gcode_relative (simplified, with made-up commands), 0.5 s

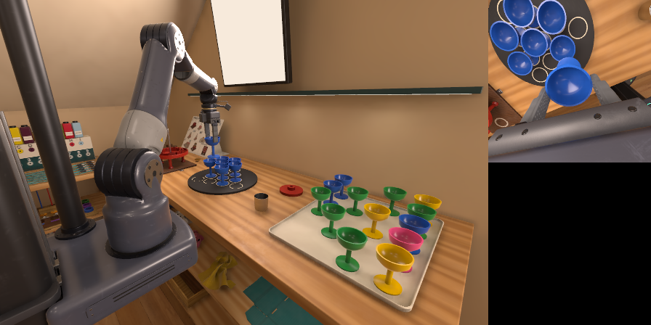R 490 305 249, 0 -1 -100, -18 -98 1, 71. Base. Camera -67 -523 445, 64 70 -30, 73 -68 -2

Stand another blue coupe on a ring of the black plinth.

G91 G1 X5.4 Y64.8 Z-79.3 A0.0 B-0.4 C1.6 S64.8
